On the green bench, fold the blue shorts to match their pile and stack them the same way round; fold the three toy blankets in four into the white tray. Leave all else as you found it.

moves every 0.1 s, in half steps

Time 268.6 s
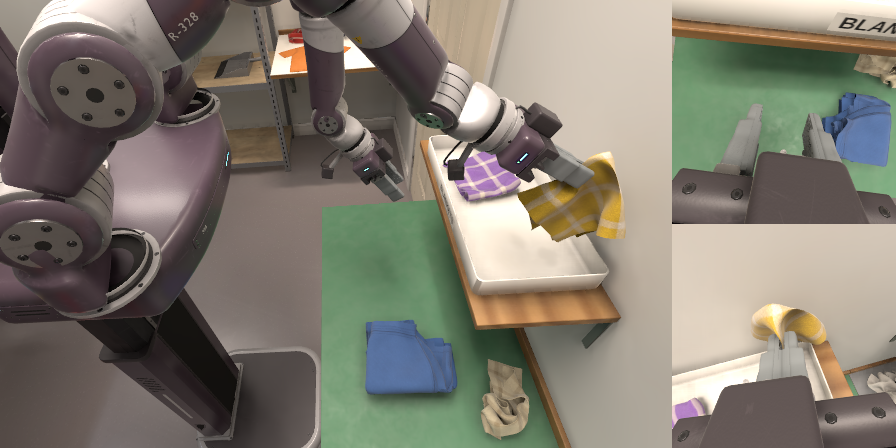C548 R580591347586549485487492401003e483514338 L526643403558581495491500400042e484527406

R489498514511474502500
R485498517515468502500
R485498517515466502500
R487498518515466502500
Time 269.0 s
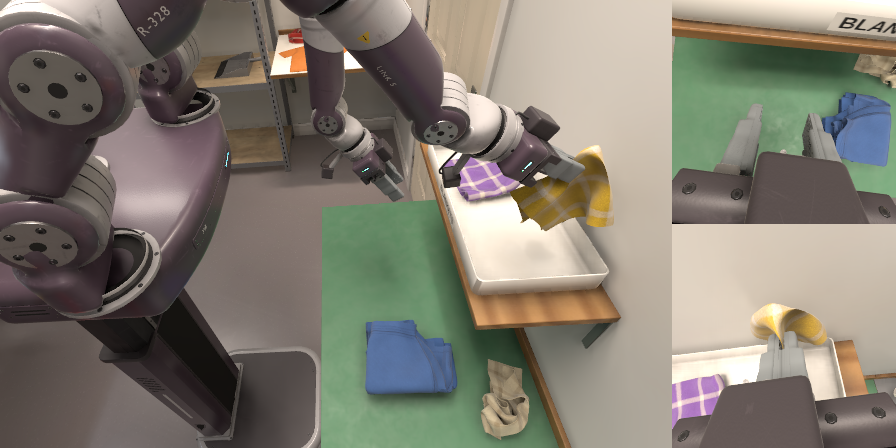C548 R578591350586550509510502401003e481512332 L526643403558581495491500400042e484527406

R489498522515466502500
R491498523515466502500
R491500523516466505500
R490502524513470510500
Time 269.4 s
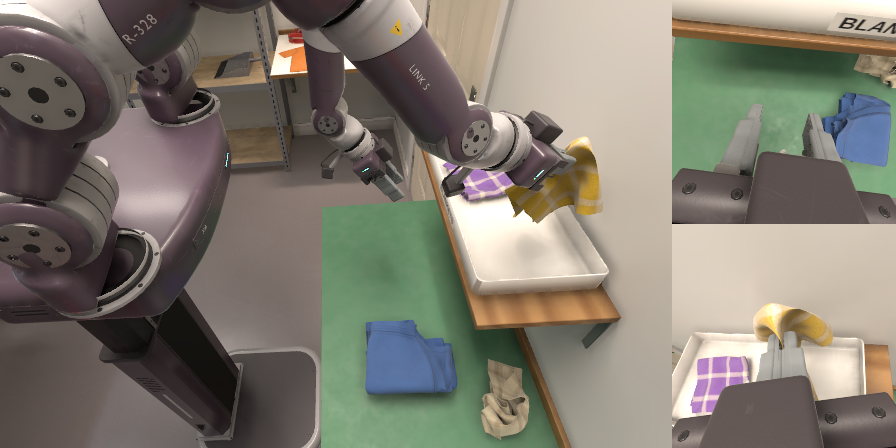C548 R577591354581550531530511405003e482512327 L526643403558581495491500400042e484527406

R490504524509478517500
R492506525505484526500
R493508524501490533500
R495512525498492534500
